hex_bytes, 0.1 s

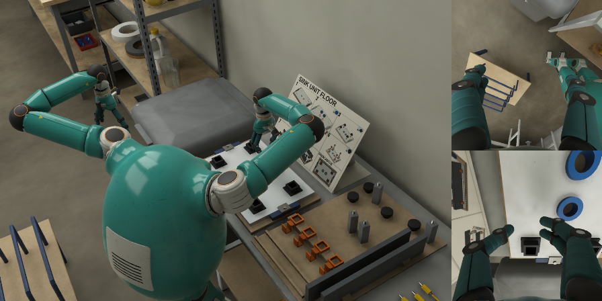R 45 1202 1453, 0 100 0, -84 0 -54, 42, tips 0 -30 145, 12 29 146, -12 29 147. L -549 1082 1508, 0 100 0, 84 0 -54, 126, tips 0 75 145, 12 -74 147, -12 -74 147. Base. Camera 2158, -6 64 77, 100 9 0

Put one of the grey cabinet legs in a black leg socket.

9687EF7E47FF8007C6AA68007E080F80080D80D800817802800800800800800800000800800800800800800800800800800800800
